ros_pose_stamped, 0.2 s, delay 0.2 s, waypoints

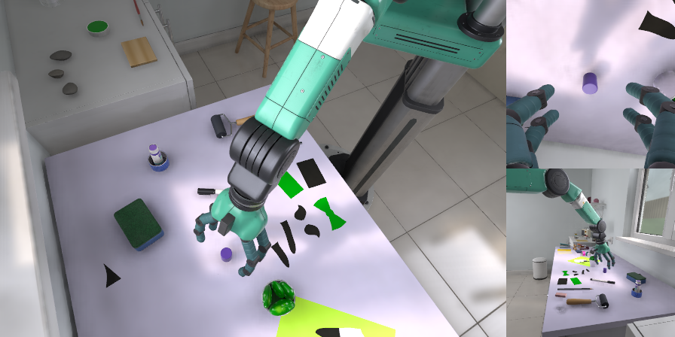R 294 688 62, 11 32 -94, -95 33 0, 87, tips 18 -52 147, 18 51 146, -18 51 147, -18 -51 147. Camera 232 829 625, 11 -50 -86, -95 -31 6
pose: {position: {x: 0.2944, y: 0.6885, z: 0.0620}, orientation: {x: -0.572, y: 0.802, z: 0.101, w: 0.140}}
gripper: {position: 0.0868}
thumb: {thumb_x: 0.0184, thumb_y: -0.0516, thumb_z: 0.1465}
index: {index_x: 0.0184, index_y: 0.0512, index_z: 0.1465}
middle: {middle_x: -0.0184, middle_y: 0.0510, middle_z: 0.1470}
ring: {ring_x: -0.0184, ring_y: -0.0510, ring_z: 0.1470}

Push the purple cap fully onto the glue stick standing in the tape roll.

pose: {position: {x: 0.2972, y: 0.6945, z: 0.0506}, orientation: {x: -0.571, y: 0.802, z: 0.102, w: 0.140}}
gripper: {position: 0.0706}
thumb: {thumb_x: 0.0184, thumb_y: -0.0396, thumb_z: 0.1465}
index: {index_x: 0.0184, index_y: 0.0422, index_z: 0.1464}
middle: {middle_x: -0.0184, middle_y: 0.0430, middle_z: 0.1470}
ring: {ring_x: -0.0184, ring_y: -0.0430, ring_z: 0.1470}
